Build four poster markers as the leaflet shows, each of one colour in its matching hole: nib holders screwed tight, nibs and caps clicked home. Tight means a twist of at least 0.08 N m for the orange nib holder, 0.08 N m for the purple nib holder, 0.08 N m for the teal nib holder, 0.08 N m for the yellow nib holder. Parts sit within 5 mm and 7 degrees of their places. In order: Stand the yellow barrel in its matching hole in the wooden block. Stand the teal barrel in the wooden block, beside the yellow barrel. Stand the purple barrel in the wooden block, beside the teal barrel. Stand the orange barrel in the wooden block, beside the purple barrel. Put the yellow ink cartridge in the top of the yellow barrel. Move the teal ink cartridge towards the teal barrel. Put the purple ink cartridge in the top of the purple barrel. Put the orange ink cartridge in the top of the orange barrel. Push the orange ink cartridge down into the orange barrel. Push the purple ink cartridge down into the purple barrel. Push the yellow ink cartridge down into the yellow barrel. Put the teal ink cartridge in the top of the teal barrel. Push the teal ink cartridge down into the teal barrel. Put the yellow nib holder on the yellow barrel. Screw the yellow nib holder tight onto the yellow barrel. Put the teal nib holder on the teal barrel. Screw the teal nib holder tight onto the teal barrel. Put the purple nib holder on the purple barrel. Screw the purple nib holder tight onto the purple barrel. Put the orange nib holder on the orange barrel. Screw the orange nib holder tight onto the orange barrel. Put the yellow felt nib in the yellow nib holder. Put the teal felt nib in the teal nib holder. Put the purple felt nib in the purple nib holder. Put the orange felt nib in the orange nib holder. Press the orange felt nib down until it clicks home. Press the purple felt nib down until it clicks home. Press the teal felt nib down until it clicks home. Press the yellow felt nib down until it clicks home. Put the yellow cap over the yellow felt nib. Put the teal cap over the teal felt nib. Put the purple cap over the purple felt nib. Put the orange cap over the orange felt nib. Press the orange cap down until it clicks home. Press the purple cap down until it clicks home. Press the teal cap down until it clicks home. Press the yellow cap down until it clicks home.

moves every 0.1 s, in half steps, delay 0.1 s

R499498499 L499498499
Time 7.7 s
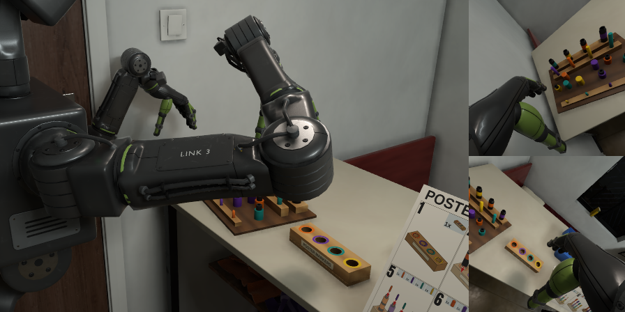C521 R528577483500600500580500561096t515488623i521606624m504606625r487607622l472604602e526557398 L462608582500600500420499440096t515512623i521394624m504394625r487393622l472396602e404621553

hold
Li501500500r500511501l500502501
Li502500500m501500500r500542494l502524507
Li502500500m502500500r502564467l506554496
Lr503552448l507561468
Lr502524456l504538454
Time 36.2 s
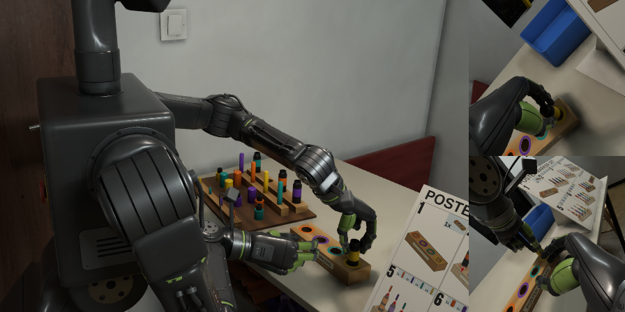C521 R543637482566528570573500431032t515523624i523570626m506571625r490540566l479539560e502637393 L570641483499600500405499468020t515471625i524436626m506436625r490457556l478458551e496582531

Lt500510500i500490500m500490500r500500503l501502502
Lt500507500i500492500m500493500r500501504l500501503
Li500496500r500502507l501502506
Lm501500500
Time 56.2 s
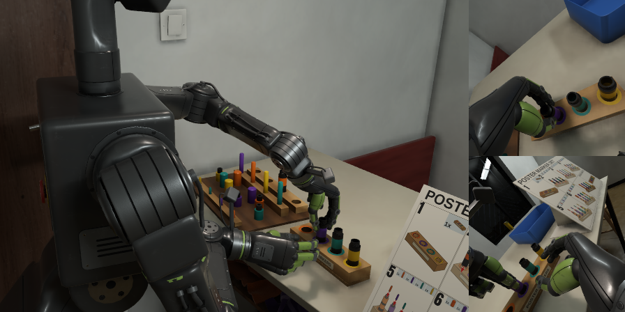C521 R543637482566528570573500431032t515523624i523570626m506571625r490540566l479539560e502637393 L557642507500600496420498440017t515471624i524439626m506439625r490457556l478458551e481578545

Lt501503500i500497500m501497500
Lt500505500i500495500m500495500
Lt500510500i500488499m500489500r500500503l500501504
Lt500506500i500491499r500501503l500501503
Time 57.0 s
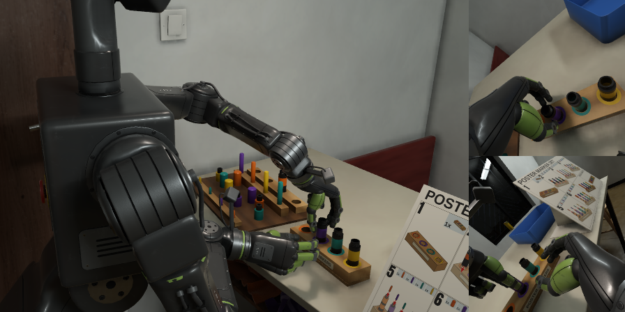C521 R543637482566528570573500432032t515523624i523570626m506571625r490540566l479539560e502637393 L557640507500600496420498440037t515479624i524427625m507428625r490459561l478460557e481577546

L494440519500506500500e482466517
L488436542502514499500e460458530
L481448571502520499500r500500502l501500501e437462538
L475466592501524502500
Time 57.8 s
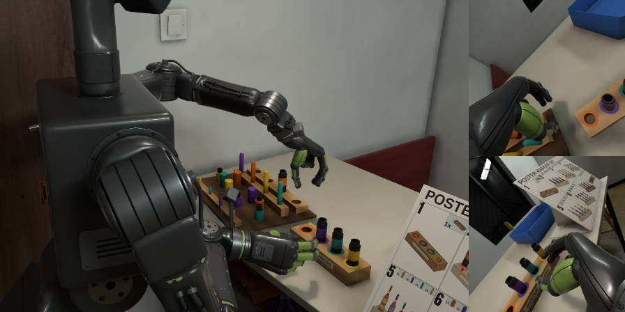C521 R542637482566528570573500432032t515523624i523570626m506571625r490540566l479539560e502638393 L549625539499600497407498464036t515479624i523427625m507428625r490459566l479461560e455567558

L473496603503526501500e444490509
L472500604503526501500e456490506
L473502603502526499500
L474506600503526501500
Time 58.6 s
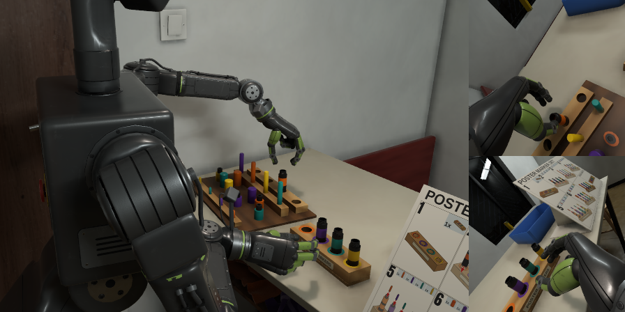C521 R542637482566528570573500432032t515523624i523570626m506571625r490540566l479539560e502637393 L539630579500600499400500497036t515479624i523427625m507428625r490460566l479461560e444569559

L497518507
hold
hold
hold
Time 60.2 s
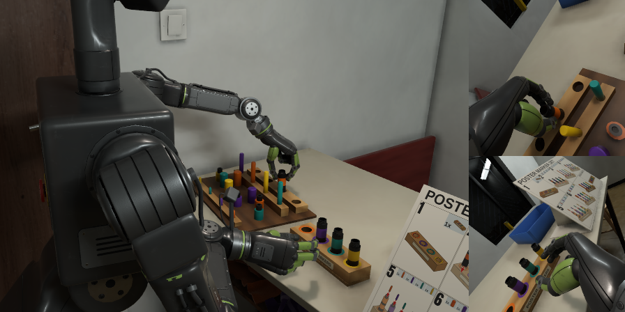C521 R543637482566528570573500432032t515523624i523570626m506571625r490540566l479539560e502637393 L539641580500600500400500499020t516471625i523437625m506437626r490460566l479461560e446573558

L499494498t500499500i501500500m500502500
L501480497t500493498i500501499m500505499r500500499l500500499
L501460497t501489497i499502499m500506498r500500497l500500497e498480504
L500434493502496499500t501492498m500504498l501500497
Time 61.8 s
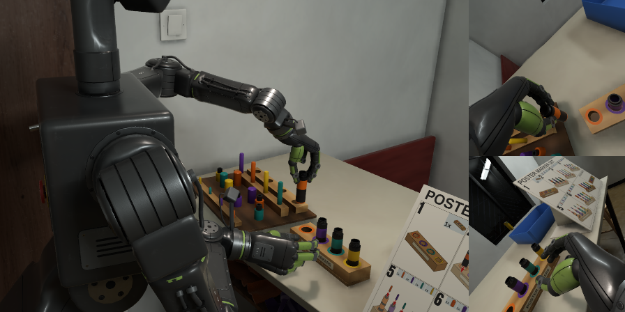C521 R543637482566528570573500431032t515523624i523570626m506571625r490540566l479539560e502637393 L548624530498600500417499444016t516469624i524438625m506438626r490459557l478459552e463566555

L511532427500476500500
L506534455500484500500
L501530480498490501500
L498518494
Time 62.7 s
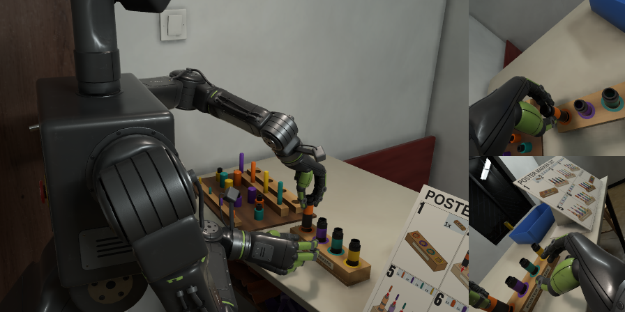C521 R543637482566528570573500432032t515523624i523570626m506571625r490540566l479539560e502637393 L550633519499600499425498434016t516469624i524438625m506438626r490457556l478458551e473572551

L499510498
L499510498
L499514498
L499514498
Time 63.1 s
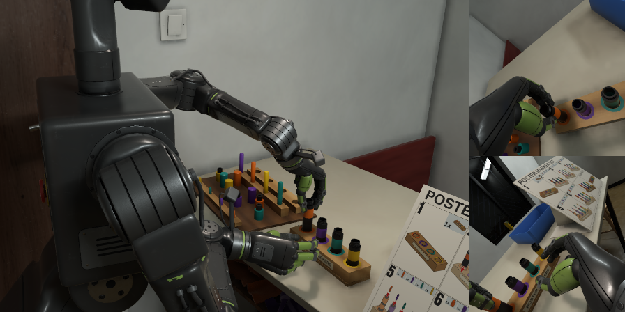C521 R543637482566528570573500432032t515523624i523570626m506571625r490540566l479539560e502637393 L550636519499600499425499434016t516469624i524439625m506438626r490457556l478458551e473572551

hold
L498508497
hold
hold
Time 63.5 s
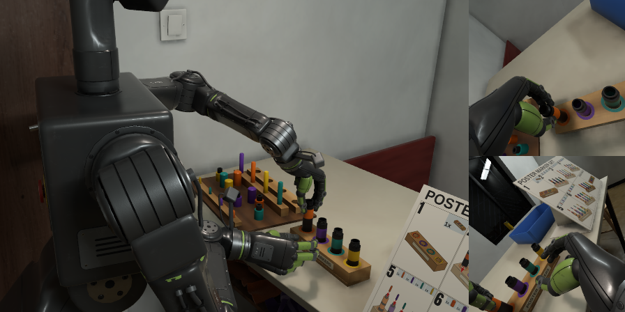C521 R542637482566528570573500432032t515523624i523570626m506571625r490540566l479539560e502637393 L550636520499600499425499433016t515469624i524439625m506438626r490457556l478458551e473572551

L498502497
L497494495
L498490497
L499486498
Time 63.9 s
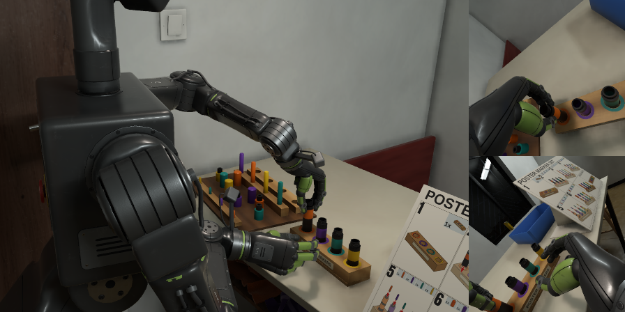C521 R543637482566528570573500431032t515523624i523570626m506571625r490540566l479539560e502637393 L550636519499600499425499434016t515470624i524439625m506438626r490457556l478458551e473572551

L498482497505500497500
L498484494508500494500
L498490494
hold
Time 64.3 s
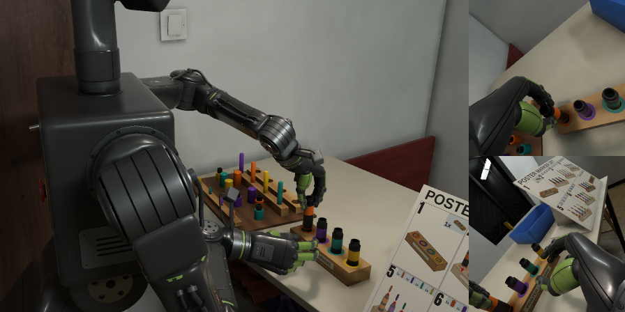C521 R542637482566528570573500431032t515523624i523570626m506571625r490540566l479539560e502637393 L550633519501600503425503434016t515470624i524439625m506438626r490457556l478458551e473571551

hold
hold
L498502501499500503500
L498506501497500507500
L500510500
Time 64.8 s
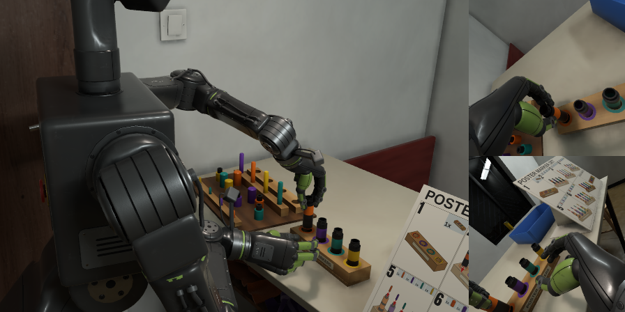C521 R542637482566528570573500432032t515523624i523570626m506571625r490540566l479539560e502637393 L550634520499600502425500434016t515470624i524439625m506438626r490457556l478458551e473571551

L501510497
L499512498
L499512498
L499508498
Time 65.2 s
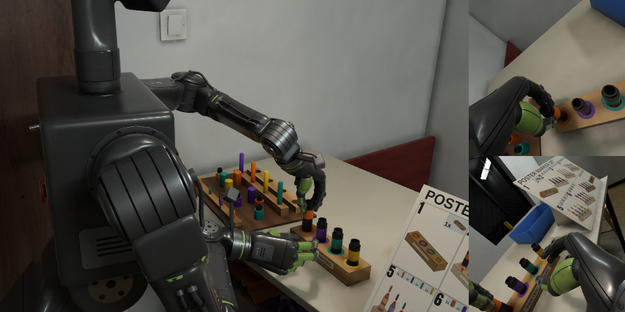C521 R543637482566528570573500432032t515523624i523570626m506571625r490540566l479539560e502637393 L550637520498600501425499434016t515470624i524439625m506438626r490457556l478458551e474573550

hold
hold
hold
L498510497
L498522497503500501500
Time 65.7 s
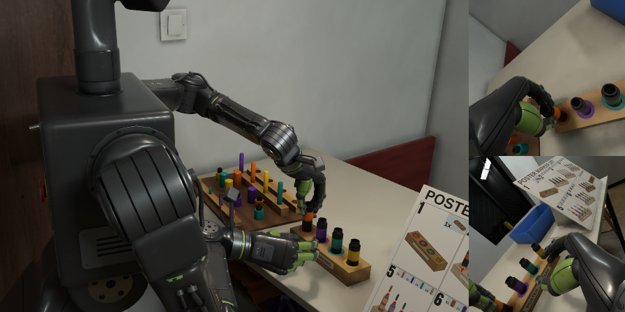C521 R543637482566528570573500432032t515523624i523570626m506571625r490540566l479539560e502637393 L550638520498600501425500434016t515470624i524439625m506438626r490457556l478458551e474574550

L499520496
L501510497t501489497i499504499m500507497
Lt500496499i500501500m500502499
Lt500501500i500499500m500499500
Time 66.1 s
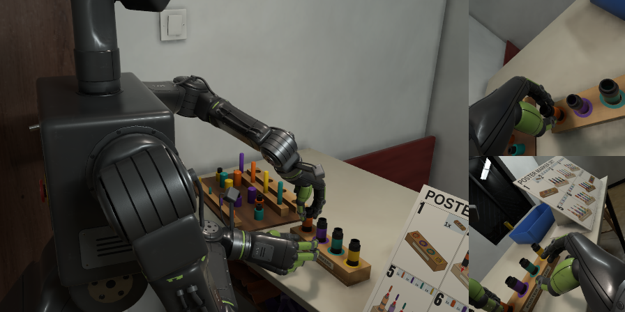C521 R543637482566528570573500431032t515523624i523570626m506571625r490540566l479539560e502637393 L550642519498600503425500434017t516470624i524438625m506438626r490457556l478458551e474575549

Lt500503500i500497500m500497500
Lt500505500i500495500m500495500
Lt500509500i500490500m500490499r500500503l501502503
Lt500507500i500492500m500492499r500501504l500501503
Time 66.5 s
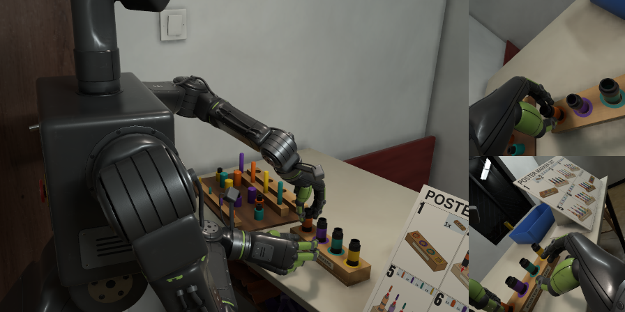C521 R543637482566528570573500432032t515523624i523570626m506571625r490540566l479539560e502637393 L550642519498600502425500434025t515474624i524434625m506433626r490457556l478458551e474575549

Lt500504500m500496500r500502507l500501504
Lr500501504l500501502
Lr500500504l501503504
L499494498t500494500i500504500m500505500r500501504l501501505
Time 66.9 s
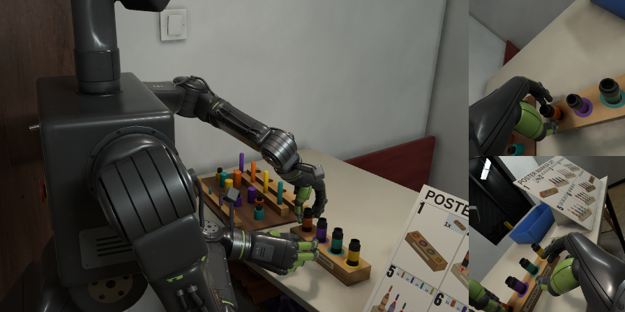C521 R543637482566528570573500432032t515523624i523570626m506571625r490540566l479539560e502637393 L550642519498600502425500434037t515479624i524427625m506427626r490459562l478460555e474575549

L499478498m500506500e501486502
L499456498i500504500e497472507
L496430505500502500500i499501500m500502499
L490416517500506500500t500494499i499503500m500503499r500499499l500500499
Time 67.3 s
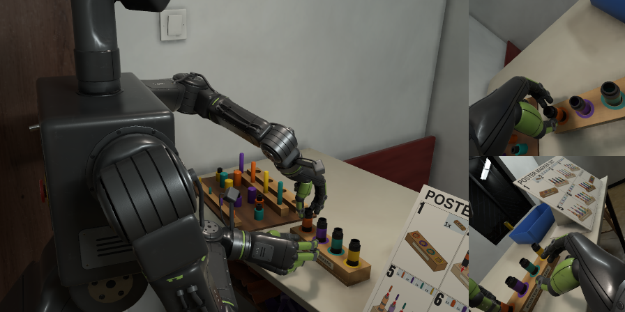C521 R543637482566528570573500432032t515523624i523570626m506571625r490540566l479539560e502637393 L550636520498600502425500434026t515474624i524432625m506433626r490460566l479461560e473571551

L478430549500510500500t500498499i500501500m500502499r500499500l500501500
L465454580498514501500t500494498i500503499m500504499r500500499l500500499
L456476595497516499500t499502500i500501500m500499500r500500501l500500501
L455486598499516498500t499503501m500498501e402486523
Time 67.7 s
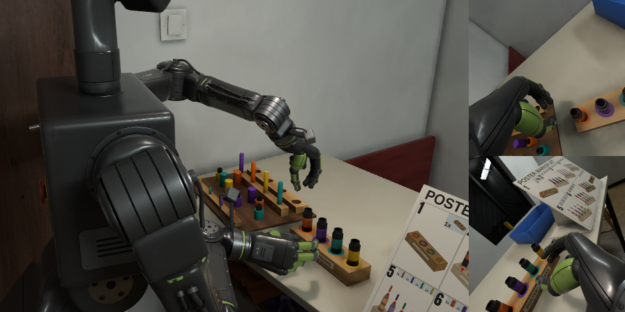C521 R542637482566528570573500432032t515523624i523570626m506571625r490540566l479539560e502637393 L544623532498600501420499440019t516469623i524434625m506436624r490460565l478461559e457566557

L455494598500514500500
L457498597500514500500
L457504597499516498500
L457510597499516498500
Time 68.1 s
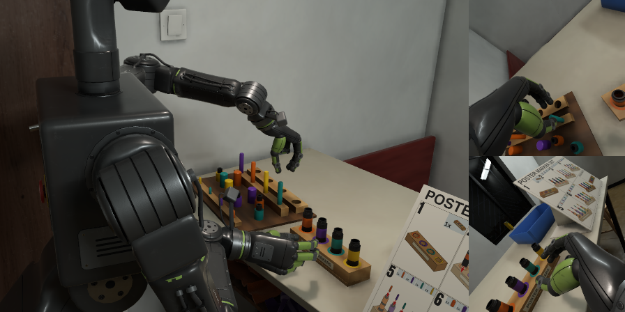C521 R543637482566528570573500432032t515523624i523570626m506571625r490540566l479539560e502637393 L535623554499600501414499450024t515473624i523434625m506434625r490460566l478461560e438564559

L460518590500514500500
L465524577500514500500
L478530549500510500500
L489530522500506500500
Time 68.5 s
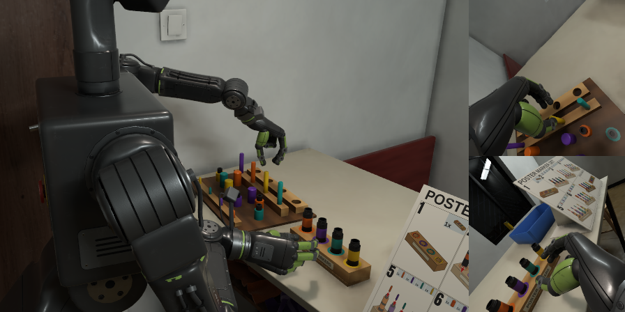C521 R542637482566528570573500432032t515523624i523570626m506571625r490540566l479539560e502637393 L527627572499600499409499459024t515473624i523434625m506434625r490460566l478461560e430565559

L496518505
hold
hold
hold
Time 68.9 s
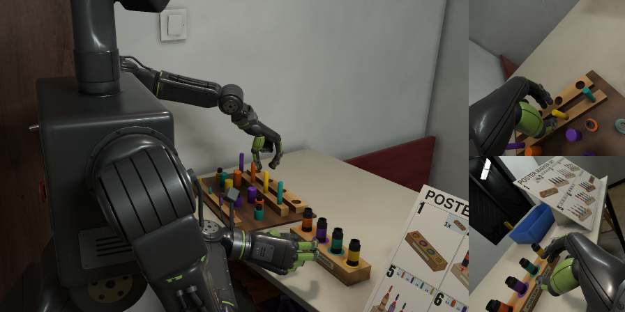C521 R543637482566528570573500431032t515523624i523570626m506571625r490540566l479539560e502637393 L526631574499600499408499461024t515473624i523434625m506434625r490460566l478461560e430566559

L499516496
L499534496
L499538496
L499530498
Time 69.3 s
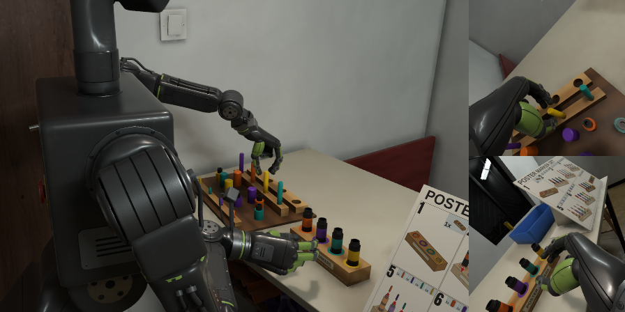C521 R542637482566528570573500432032t515523624i523570626m506571625r490540566l479539560e502637393 L526637574499600499408499460024t515473624i523434625m506434625r490460566l478461560e431567559

L499528498e508498502
L499526498t500495500i500504500m500505500e510500500
L501516497
L498510497t500495500i500504500m500505500
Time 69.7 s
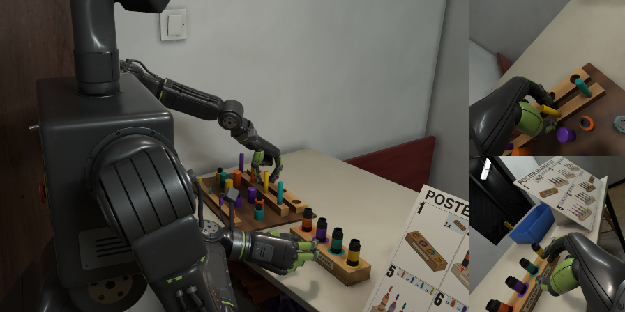C521 R543637482566528570573500431032t515523624i523570626m506571625r490540566l479539560e502637393 L526643574499600499408499461018t515470624i523437625m506437625r490460566l478461560e433568559

Lt500496500i500504500m500505500
Lt500496500i500504500m500505500
Lt500496500i500504500m500505500
Lt500496500i500505500m500506500
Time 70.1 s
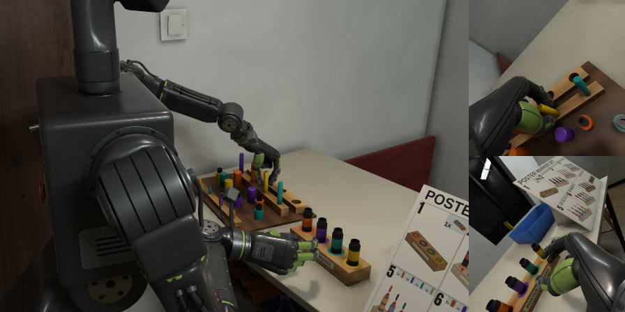C521 R542637482566528570573500432032t515523624i523570626m506571625r490540566l479539560e502637393 L526643574499600499408499461009t515466625i524441625m506443626r490460566l478461560e433568559

Lt500501500i500505500m500506500
Lt500496499i500501500m500502499l501500499
L499494498t501489496i499502498m499503497r500500498l501500498
L499478498t502482494i499504498m499504497r500500497l501500497
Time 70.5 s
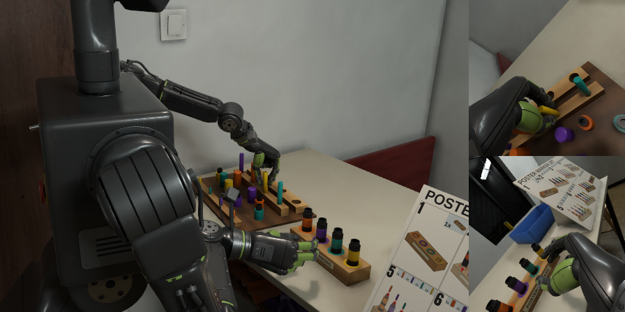C521 R543637482566528570573500431032t515523624i523570626m506571625r490540566l479539560e502637393 L526643574499600499408499460006t515465625i524443626m506445626r490460566l479461559e433568559

L501454497t502483494i499506497m499506496
L499426496t501486495i498508497r500500497l501500497
L502406492i498510496m500506497r500500497
L513406469t500493498i498509497m501502500l500500498
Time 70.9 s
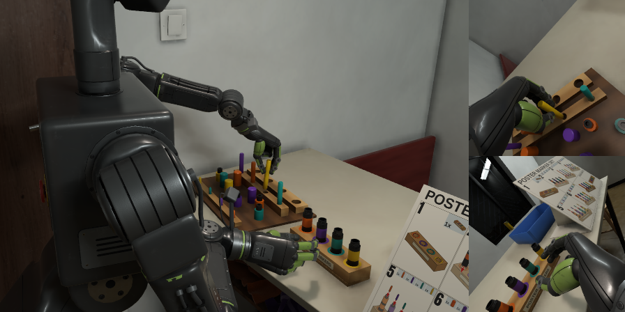C521 R542637482566528570573500432032t515523624i523570626m506571625r490540566l479539560e502637393 L527629574500600500408499460002t515461623i524441626m505447624r490460562l480461556e430565559

L525420444m501501500r500500497l500500498
L538442421t500492497l500500498
L543460407t500490497i498509497m500502499r500500497l500499498
Re498500504 L547472402t500489496l500499498e559488501
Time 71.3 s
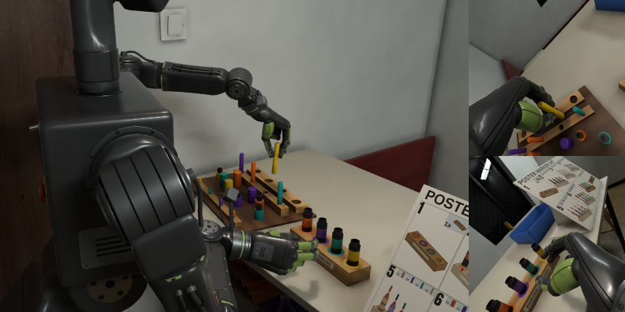C521 R543637482566528570573500431032t515523624i523570626m506571625r490540566l479539560e502637393 L534616559499600500408499461003t515462624i524441625m506447624r491460559l479460553e436563559

L546478401t501488496i497510497m500503499r500499498
L548484400t501487495i497511496m500504498l500499498
L547488398498500501500
L548490400r499499499l500499499
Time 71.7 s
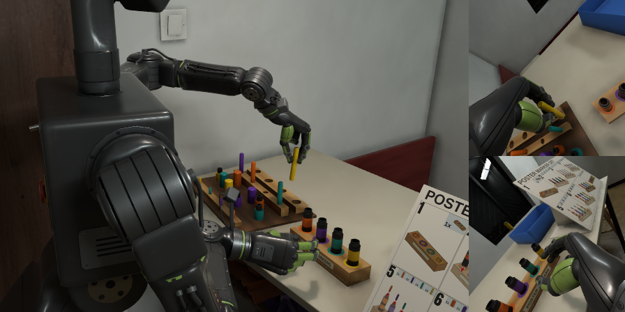C521 R543637482566528570573500431032t515523624i523570626m506571625r490540566l479539560e502637393 L544613538499600499408499460002t516462623i524441626m506447624r491459557l478459551e452562558

L548492400e585490479
Re501500502 L547496398
L545498399501500502500t500487496i498512496m500503499r500498499
L547500398
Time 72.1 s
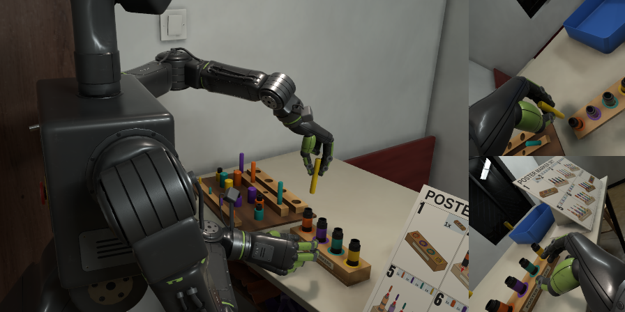C521 R543637482566527570573500431032t515523624i523570626m506571625r490540566l479539560e502637393 L555612516498600500408498460002t515462624i524442626m506447624r490458556l478458551e471559552

L548506400
L548506400
L546508401
L541514407e572508439
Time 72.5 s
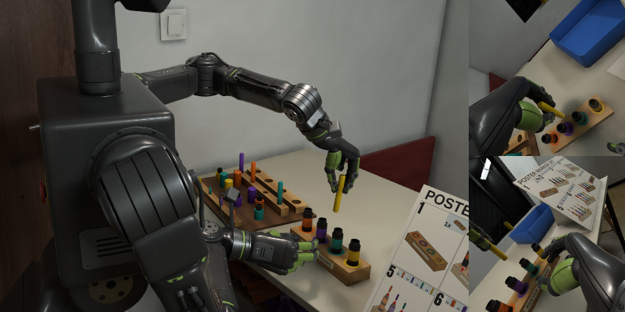C521 R543637482566528570573500431032t515523624i523570626m506571625r490540566l479539560e502637393 L565614495497600500408497460002t515462624i525442626m506447625r490457556l478458551e490561541

L537520419e560508442
L524526447
L511530473
L502518492
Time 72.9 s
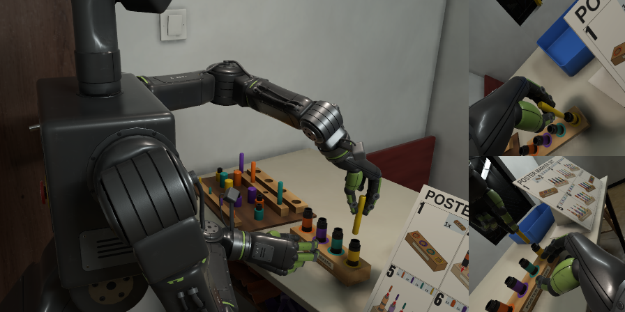C521 R543637482566528570573500431032t515523624i523570626m506571625r490540566l479539560e502637393 L571620483497600500408498460002t515462624i525442626m506447625r490457556l478458551e499564532

hold
hold
hold
L496500498499500498500
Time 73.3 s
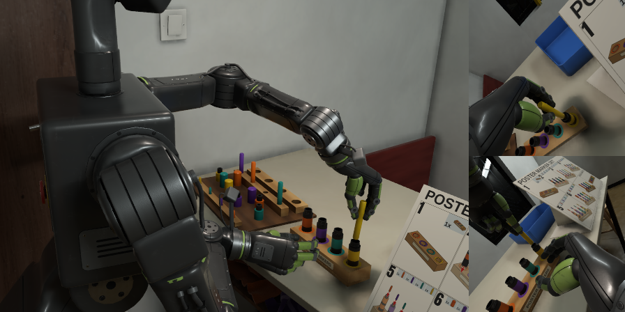C521 R542637482566528570573500432032t515523624i523570626m506571625r490540566l479539560e502637393 L571621483498600500408498460002t515462624i525442626m506447625r490457556l478458551e499564531

L496502498
L497504499499500498500t502487495i496512495
L497504499
L499504498
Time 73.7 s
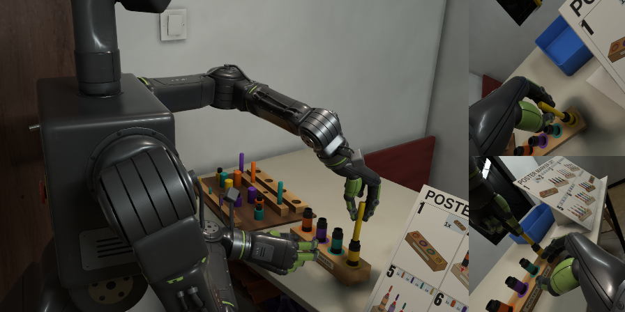C521 R543637482566528570573500432032t515523624i523570626m506571625r490540566l479539560e502637393 L571622483499600499408498460002t515462624i524442626m506447625r490457556l478458551e498565532

L499504498i498511496m500502499
L499504498
L499504498
Li497513495
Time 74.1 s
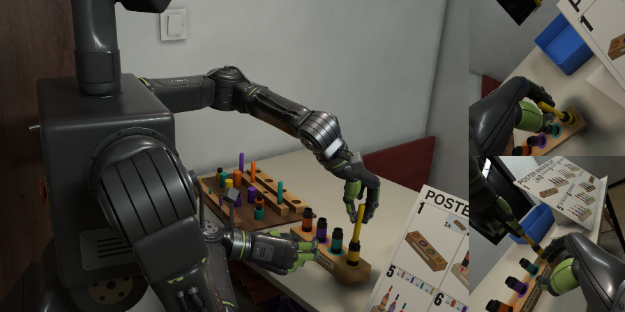C521 R543637482566528570573500431032t515523624i523570626m506571625r490540566l479539560e502637393 L571623483499600499408498460002t516462624i525442626m506447625r490457556l478458551e498566532

hold
hold
L494500499500500493500
L492500498499500488500t500490497i497510496m500501499
L493500500500500490500t500497499i499503499m500501500
